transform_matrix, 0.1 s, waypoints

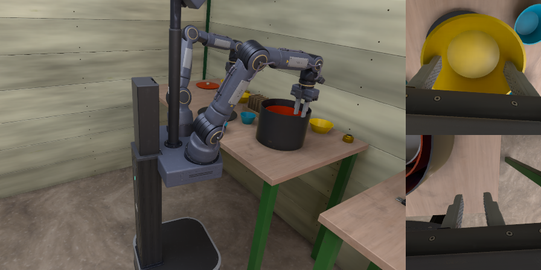R 481 -256 246, 0 0 -100, 18 -98 0, 30. L 459 345 217, -1 0 -100, 9 -100 0, 93. Base. Camera -397 -1147 681, 37 82 -44, 92 -39 6
right matrix: 0.983 0.183 -0.004 0.481 0.183 -0.983 0.000 -0.256 -0.004 -0.001 -1.000 0.246; gripper: 0.030
left matrix: 0.996 0.091 -0.006 0.459 0.091 -0.996 0.004 0.345 -0.006 -0.004 -1.000 0.217; gripper: 0.093
base: 0.000 0.000 0.000

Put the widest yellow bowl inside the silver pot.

right matrix: 0.983 0.183 -0.004 0.481 0.183 -0.983 0.001 -0.256 -0.004 -0.001 -1.000 0.246
left matrix: 0.996 0.089 -0.004 0.498 0.089 -0.996 0.000 0.231 -0.004 0.000 -1.000 0.237; gripper: 0.095
base: 0.000 -0.001 0.000
